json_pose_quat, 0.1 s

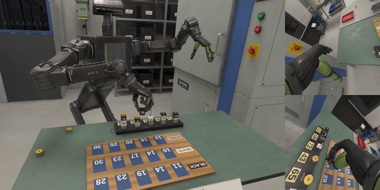R 475 -134 139, 1 0 -100, 61 79 0, 19, tips 15 30 124, 24 64 126, 7 64 125, -10 42 57, -22 42 52. L 501 329 336, 0 0 -100, -100 0 0, 96, tips 15 12 123, 21 -106 124, 4 -106 125, -13 -107 122, -28 -104 102. Base. Camera 994 -674 480, -65 68 -34, 71 70 3
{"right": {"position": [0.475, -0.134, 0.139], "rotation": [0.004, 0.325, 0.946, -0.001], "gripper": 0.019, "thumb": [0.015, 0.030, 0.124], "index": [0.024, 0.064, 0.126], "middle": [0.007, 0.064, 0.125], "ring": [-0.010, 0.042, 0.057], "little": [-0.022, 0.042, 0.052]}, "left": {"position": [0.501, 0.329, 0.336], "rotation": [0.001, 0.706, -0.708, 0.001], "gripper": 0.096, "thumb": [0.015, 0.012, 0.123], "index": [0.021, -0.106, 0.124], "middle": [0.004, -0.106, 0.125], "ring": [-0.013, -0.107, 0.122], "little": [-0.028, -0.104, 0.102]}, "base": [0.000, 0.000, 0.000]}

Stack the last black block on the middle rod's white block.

{"right": {"position": [0.469, -0.089, 0.151], "rotation": [-0.001, 0.283, 0.959, 0.003], "gripper": 0.004, "thumb": [0.017, 0.049, 0.118], "index": [0.022, 0.053, 0.123], "middle": [0.006, 0.056, 0.122], "little": [-0.021, 0.041, 0.052]}}
